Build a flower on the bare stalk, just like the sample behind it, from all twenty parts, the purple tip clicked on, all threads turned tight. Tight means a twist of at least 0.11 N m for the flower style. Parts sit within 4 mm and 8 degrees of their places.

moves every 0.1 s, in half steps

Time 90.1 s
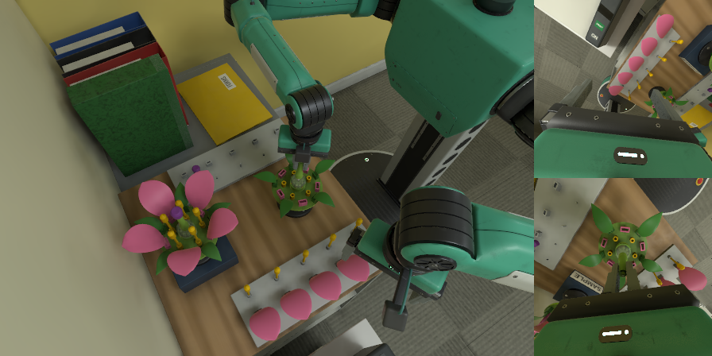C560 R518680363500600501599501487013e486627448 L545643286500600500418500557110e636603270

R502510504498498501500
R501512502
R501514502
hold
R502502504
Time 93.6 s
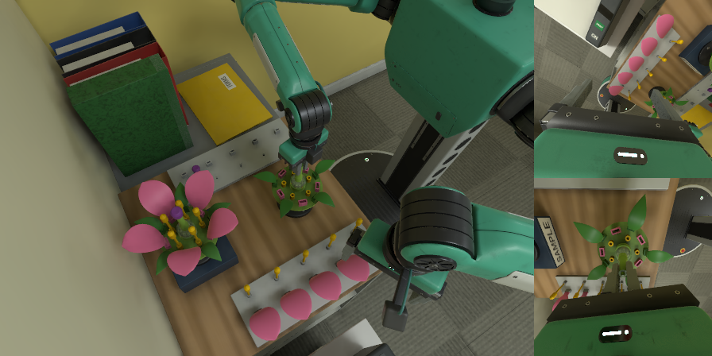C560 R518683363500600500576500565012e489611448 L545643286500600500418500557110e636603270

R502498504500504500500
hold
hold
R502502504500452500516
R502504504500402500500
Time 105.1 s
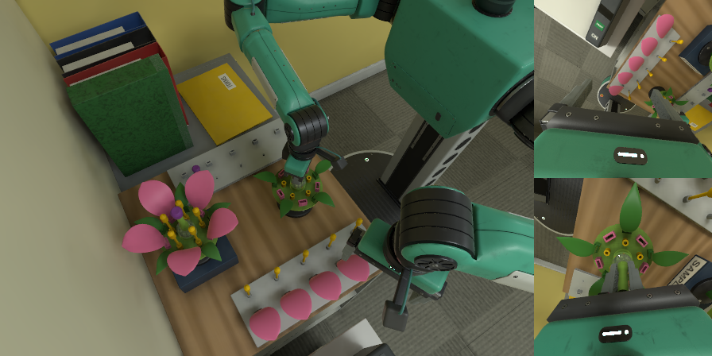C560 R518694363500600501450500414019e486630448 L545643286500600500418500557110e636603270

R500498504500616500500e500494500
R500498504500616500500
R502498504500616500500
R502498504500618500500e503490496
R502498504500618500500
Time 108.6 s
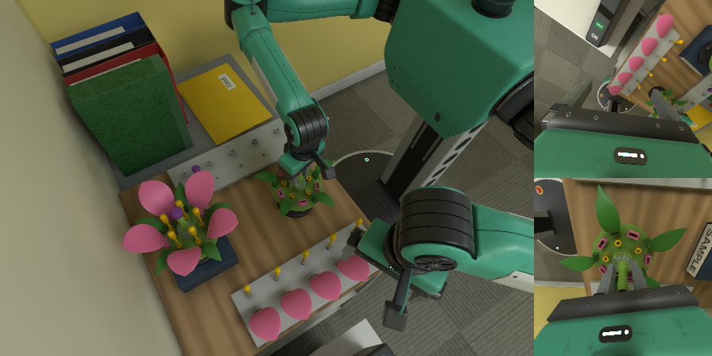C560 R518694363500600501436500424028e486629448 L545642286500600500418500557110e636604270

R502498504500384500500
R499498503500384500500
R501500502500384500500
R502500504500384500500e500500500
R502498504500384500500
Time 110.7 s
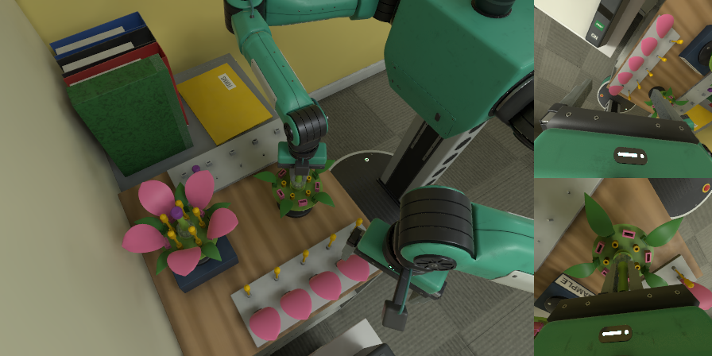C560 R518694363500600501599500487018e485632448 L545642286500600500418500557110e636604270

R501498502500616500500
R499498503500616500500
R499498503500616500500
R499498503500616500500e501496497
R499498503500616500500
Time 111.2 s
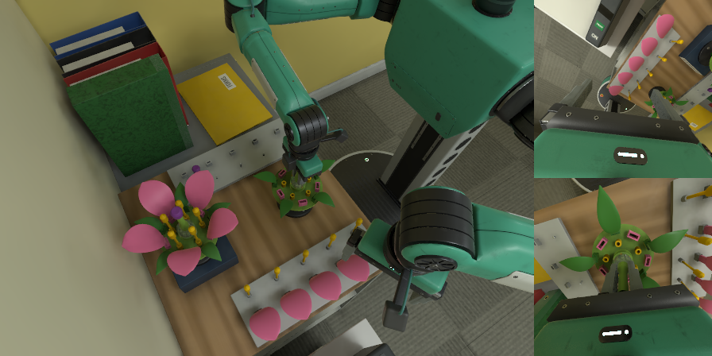C560 R518694363500600501534501406018e485631448 L545642286500600500418500557110e636603270

R499498503500618500500
R499498503500618500500e501494497
R499498503500616500500
R498498505500616500500
R498498505500616500500
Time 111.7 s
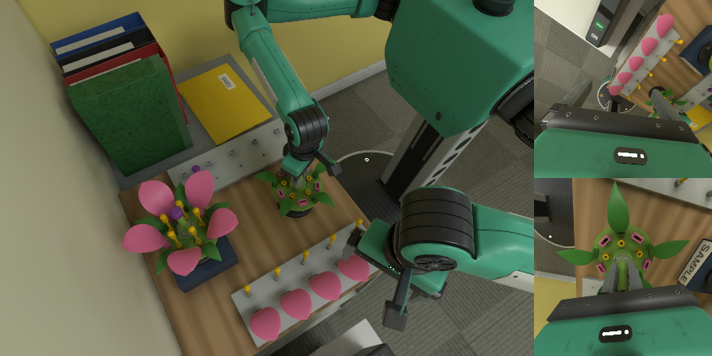C560 R518694362500600500432500427018e486630448 L545643286500600500418500557110e636603270

R498498505500616500500e502490499
R500498504500618500500
R500498504500618500500
R501498506500616500500
R501498506500616500500
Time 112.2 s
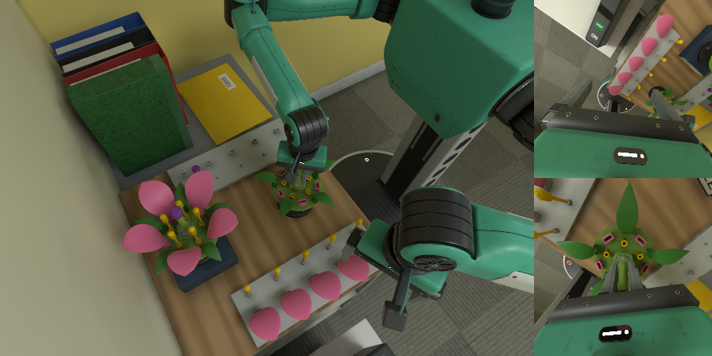C560 R518694362499600500404499527018e486628448 L545642286500600500418500557110e636604270

R501498506500616500500e500494500
R501498506500616500500
R503498505499616498500
R503498505499616498500e502488499
R503498505500618500500
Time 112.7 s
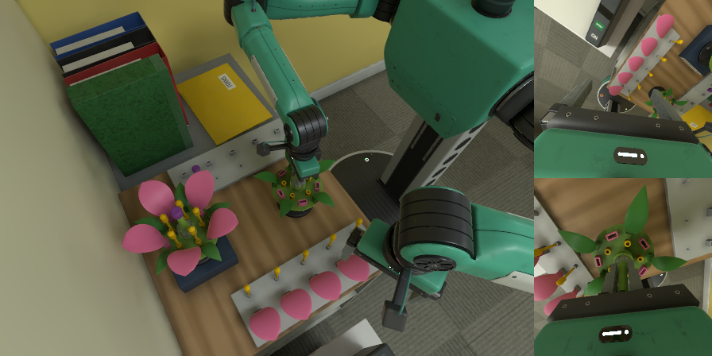C560 R518694363500600500479499598018e486626448 L545643286500600500418500557110e636604270

R502498504500618500500
R502498504500616500500
R502498504500616500500
R502496504500590500500
R502496504500544500500
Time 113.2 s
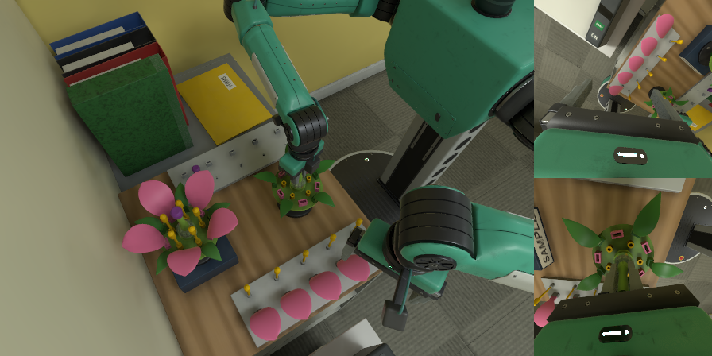C560 R518695363499600501573500569018e486624447 L545643286500600500418500557110e636604270

hold
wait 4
R504496503
hold
hold
R504494503500452500510
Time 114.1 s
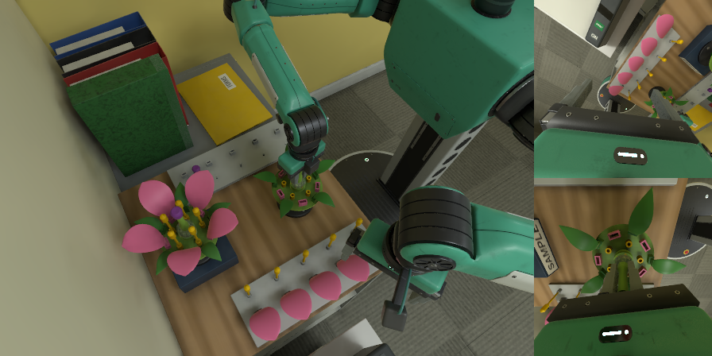C560 R518694363499600501573500568020e486624447 L545643286500600500418500557110e636604270

R502494504500402500500
R500498504500384500500
R499500503500384500500e498510501
R501500502500384500500
R501498502500384500500
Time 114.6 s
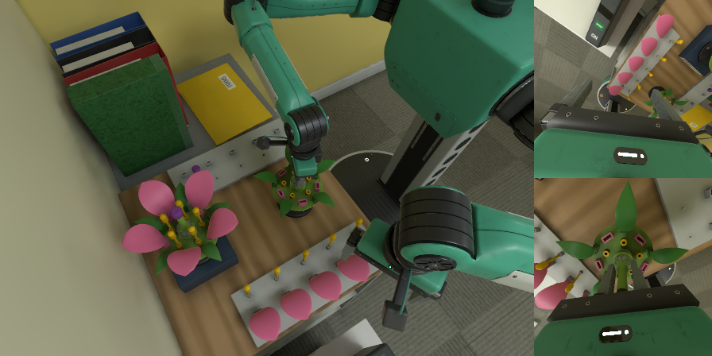C560 R518694363500600501475499597028e486626448 L545643286500600500418500557110e636603270

R501498502500384500500
R499498503500384500500
R500498504500382500500e500504500
R502500504500384500500
R501498502500384500500
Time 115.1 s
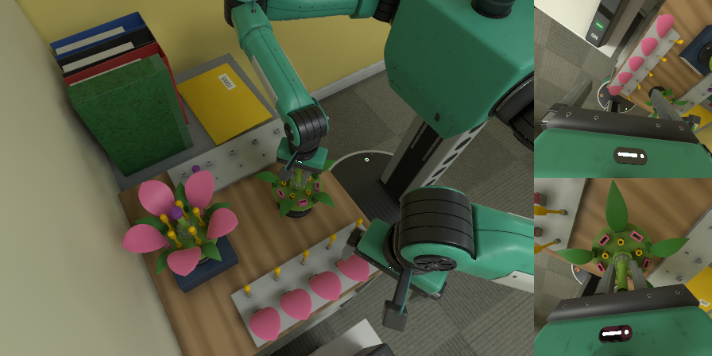C560 R518694363500600501402499522028e486628448 L545643286500600500418500557110e636604270

R501498502500384500500
R502498504499384498500
R502498504499384498500
R501498502498382501500e500502500
R501498502498382501500
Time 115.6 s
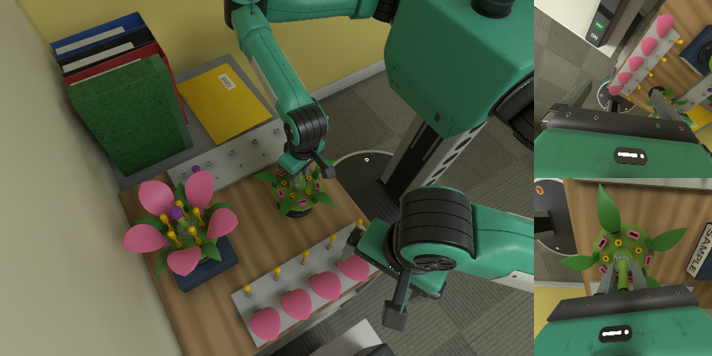C560 R518694363500600500436500423028e486630448 L545643286500600500418500557110e636604270

R501498502500384500500
R499498503500384500500
R499498503500384500500
R502500504500384500500
R502500504500384500500e501500497
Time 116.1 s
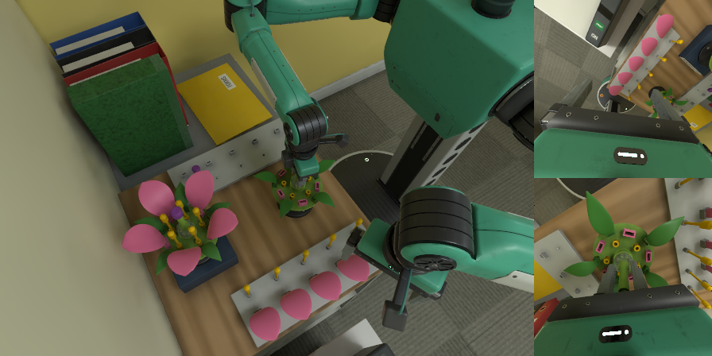C560 R518694363500600501539501408028e485632448 L545643286500600500418500557110e636604270

R501498502500384500500
R501498502498382501500
R502498504498382501500
R502498504500384500500
R501498502501392502500
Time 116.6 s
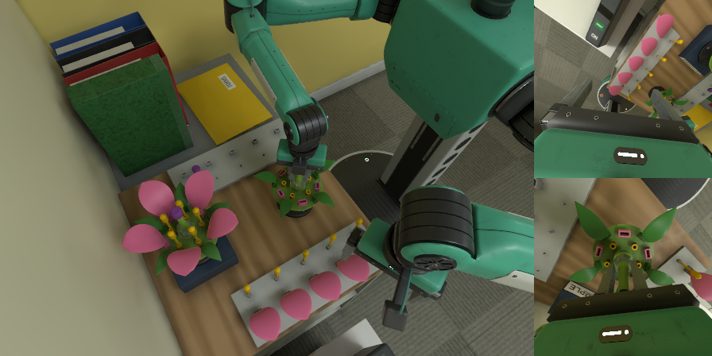C560 R518694363500600501600500491028e485632449 L545642286500600500418500557110e636604270

R501498502501432502500
R501498502500476500500
hold
hold
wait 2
R502500504
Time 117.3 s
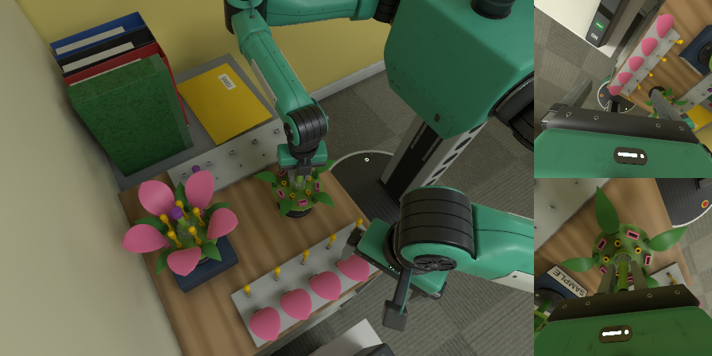C560 R518694363500600501599500511028e485633448 L545643286500600500418500557110e636604270

hold
R499500503
hold
hold
hold
R502498504500500500471
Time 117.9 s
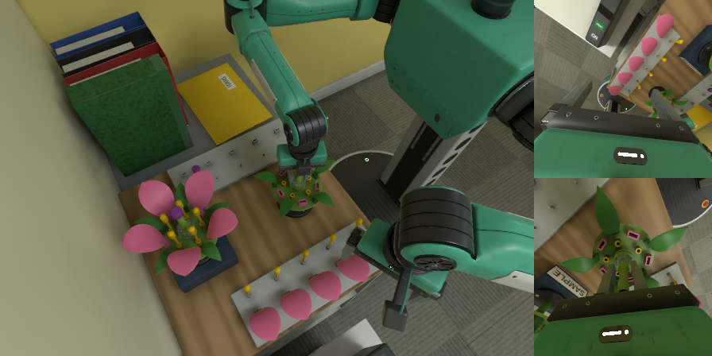C560 R518694363500600501599500511028e485633448 L545643286500600500418500557110e636604270

hold
hold
hold
R501498502500526500500
R501498502500572500500e501492497
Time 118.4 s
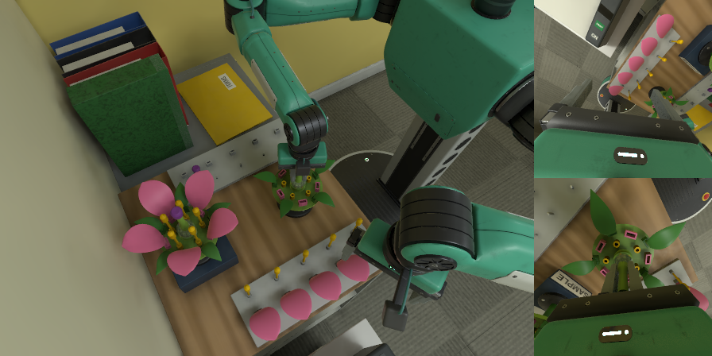C560 R518694363500600501600500496018e485633448 L545642286500600500418500557110e636604270

R501498502500604500500
R499498503500614500500
R499498503500616500500
R499498503500618500500
R499498503500618500500
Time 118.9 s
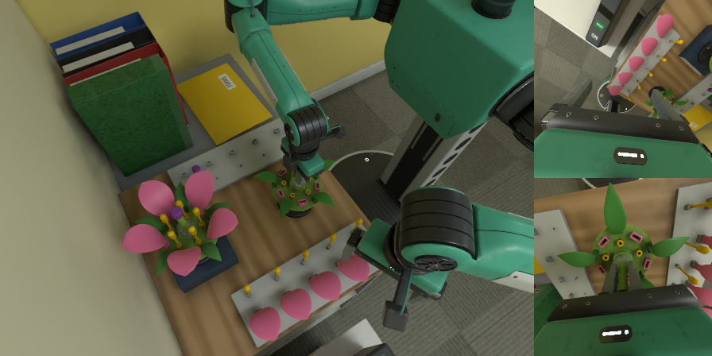C560 R518694363500600501544501410018e486632448 L545643286500600500418500557110e636604270

R499498503500616500500e501494497
R497498504500616500500
R497498504500616500500
R497498504500618500500
R498498505500618500500e500494500
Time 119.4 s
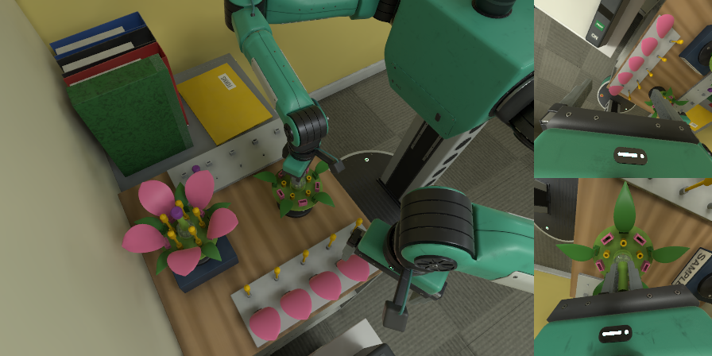C560 R518694363500600500441500420018e486631448 L545643286500600500418500557110e636604270

R498498505500616500500
R498498505500616500500
R498498505500618500500
R500498504500618500500e503488496
R500498504500618500500
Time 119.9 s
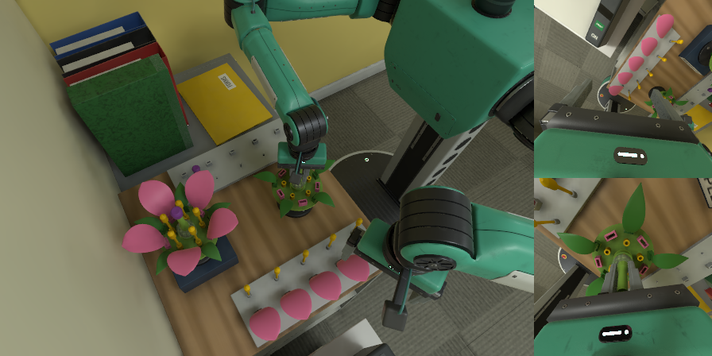C560 R518694363500600500401500515019e486629448 L545643286500600500418500557110e636604270

R500498504500618500500
R499498503502618499500
R499498503502618499500
R499498503500618500500
R499498503500618500500
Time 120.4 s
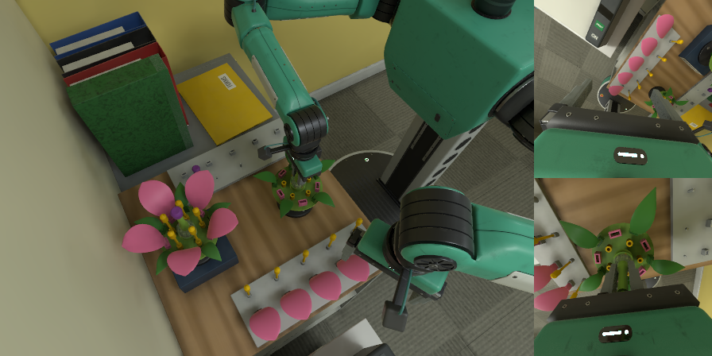C560 R518694363500600501468499595020e486627448 L545643286500600500418500557110e636604270

R499498503500618500500e501490497
R500498504500618500500
R500498504500618500500
R500498504500618500500
R500498504500592500500
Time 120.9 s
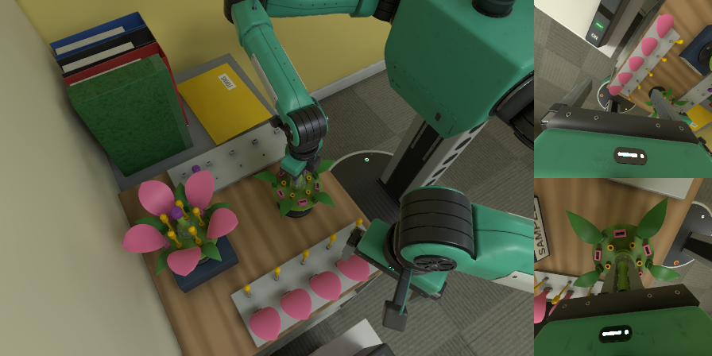C560 R518694363500600501568500574019e486625448 L545643286500600500418500557110e636603270

R502498504500546500500
R502498504500514500500
hold
hold
R502498504500502500510
hold
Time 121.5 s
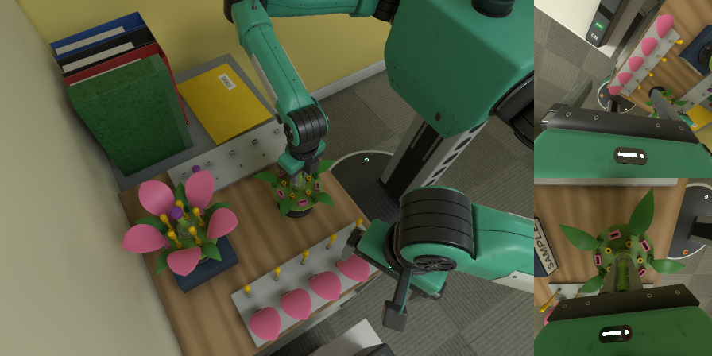C560 R518694363500600501576500566020e486625448 L545643286500600500418500557110e636603270

hold
hold
hold
hold
R501472502
R501440502500498500500e504464505
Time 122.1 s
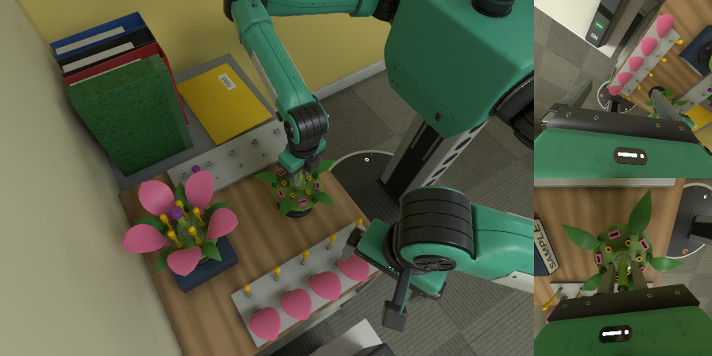C560 R518690363500600501576500565028e486624448 L545643286500600500418500557110e636603270

R499412503500496500500
R494402505500492500500
R470412512500488500500
R440434523500484500508
R407464532500480500500
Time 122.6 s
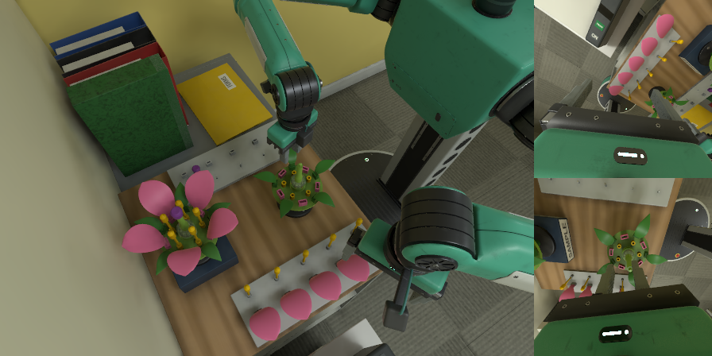C560 R509669366500600500568500573036e487613454 L545643286500600500418500557110e636604270

R385490538500474500500
R377508540498472501500
R378520542498470501500
R381530540501470502500
R385540538501472502500
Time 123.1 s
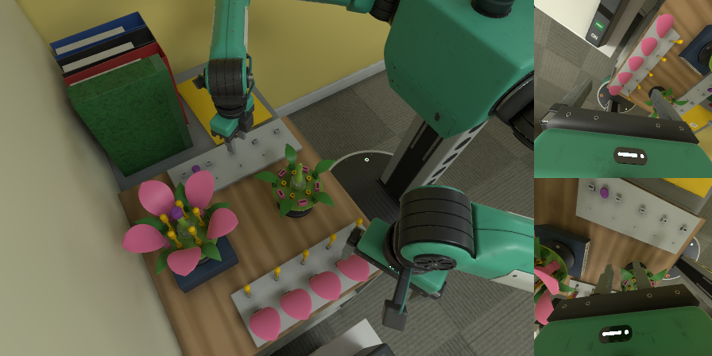C560 R476674376500600500546500589036e484619467 L545642286500600500418500557110e636604270

R389552536499472503500
R393564536499470503500
R402576532501472502500
R414586529500474500500
R431596522498478501500
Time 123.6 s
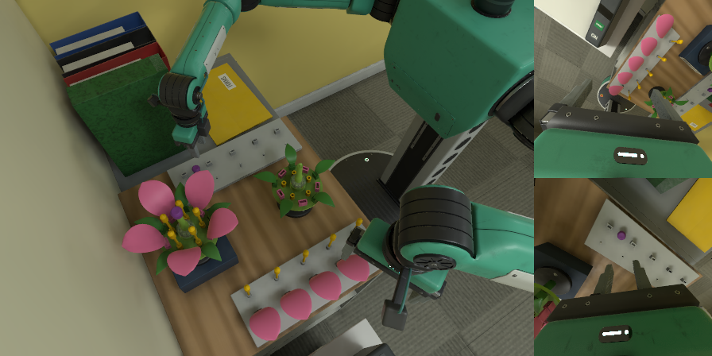C560 R449694385501600500522500598036e483631471 L545643286500600500418500557110e636604270

R448600516499484503500
R469592510499492503500e498538483
R488576503499496503500e501530484
R498554501e501530488
R502538499
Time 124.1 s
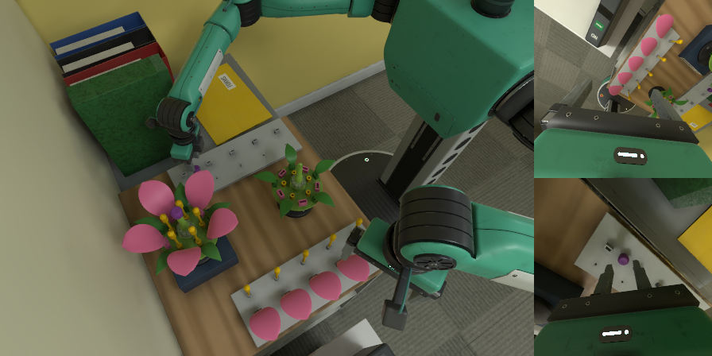C560 R443714387500600500516500599036e483641469 L545643286500600500418500557110e636604270

R501528502500500500500
R500514500
R503506501
hold
hold
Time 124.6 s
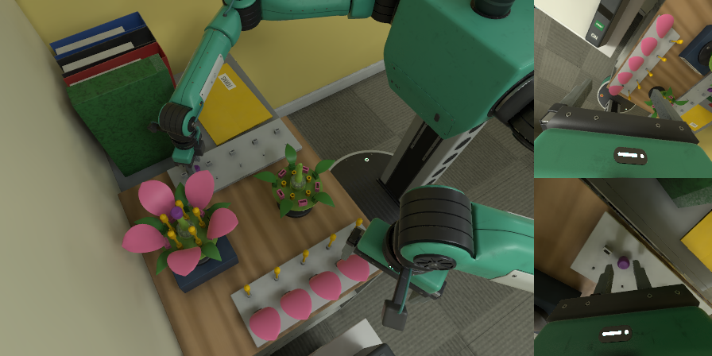C560 R443718387500600500516500599036e483643468 L545642286500600500418500557110e636604270

hold
R504506503 Le495492498
R506512504
R505516502
R503518501
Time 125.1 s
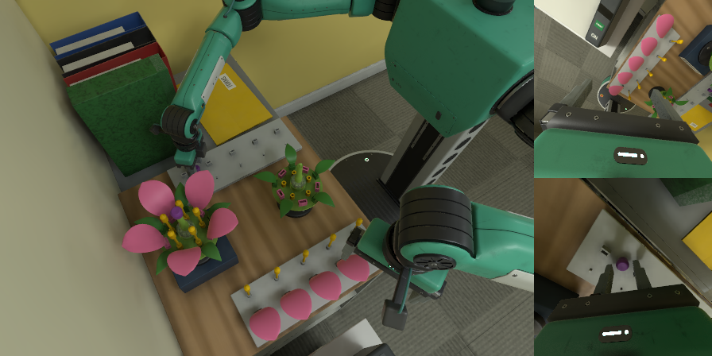C560 R444721387500600500516500599036e483643468 L545643286500600500418500557110e636603270

R501510502
R501506502
hold
hold
R501498502500500500463
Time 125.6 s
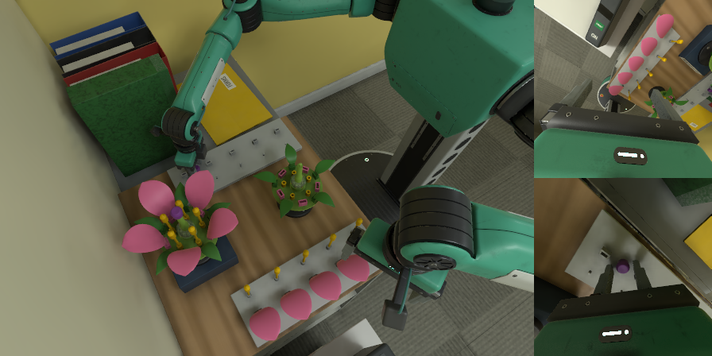C560 R444722387500600500516500599036e483644468 L545642286500600500418500557110e636603270

hold
hold
hold
R504498503
hold
R501498502
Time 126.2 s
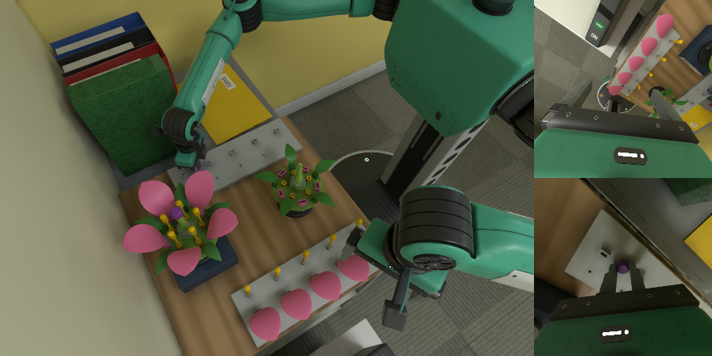C560 R444722387500600500516500599023e483644468 L545642286500600500418500557110e636603270

hold
hold
R503472501
R505442502
R514408497
R529390495
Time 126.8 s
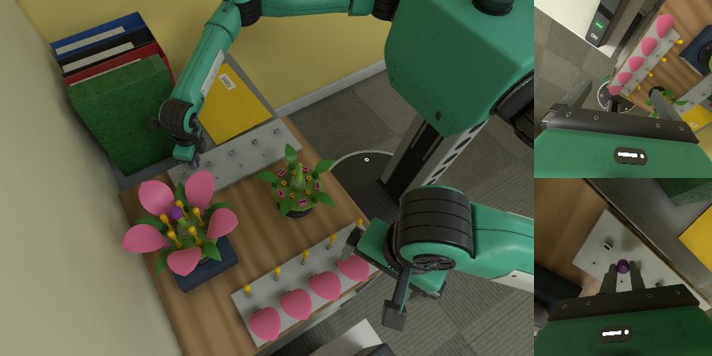C560 R445711387500600500516500599023e483639470 L545643286500600500418500557110e636603270

R545384487
R560390482
R574398479
R586408476
R595420472e506454484
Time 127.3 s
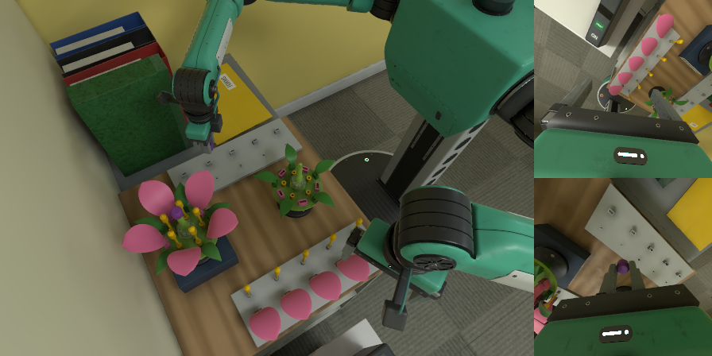C560 R462683381500600500516500599023e483626471 L545643286500600500418500557110e636603270

R602430468
R610442466
R615452466
R617462466
R618470465
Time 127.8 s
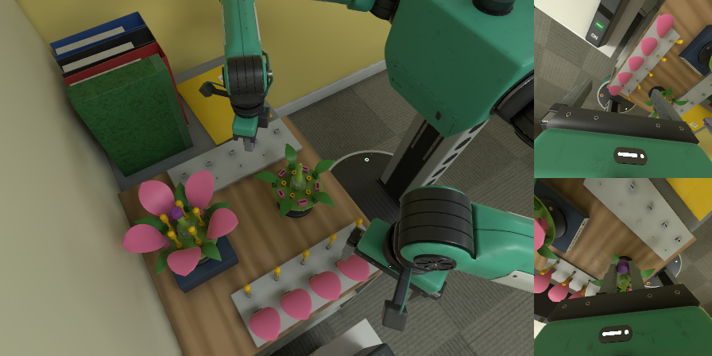C560 R491668372499600500516500599023e485616463 L545643286500600500418500557110e636603270

R617484466
R607492468
R588498475
R567504483
R539516492
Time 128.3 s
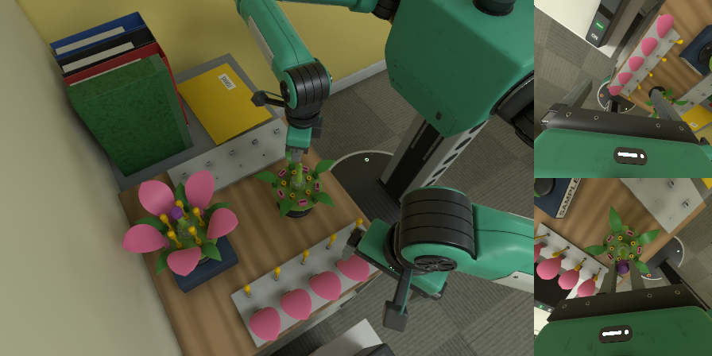C560 R517667363500600500516500599023e488612450 L545643286500600500418500557110e636603270

R513524500
R501522502
R499514503500500500500
R499508503
R502502504
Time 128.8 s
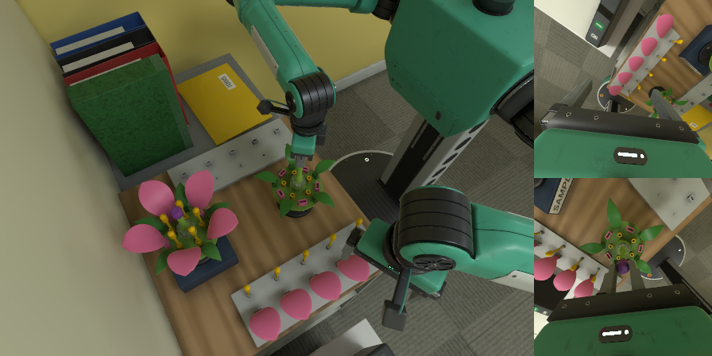C560 R518672363500600501516499599023e487615449 L545643286500600500418500557110e636603270

hold
hold
hold
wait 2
R499500503499500489500
R499504503499500480500
